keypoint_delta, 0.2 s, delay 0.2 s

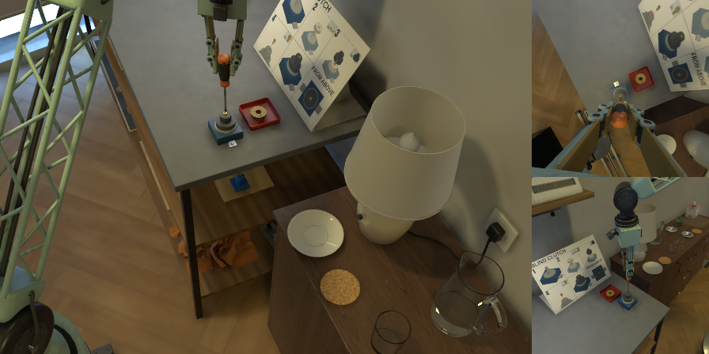R -67 1009 1175, -1 100 -5, 99 0 -14, 32. Camera 1266, 3 78 62, 100 -4 0

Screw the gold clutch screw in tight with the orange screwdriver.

R493499498542501485474501520
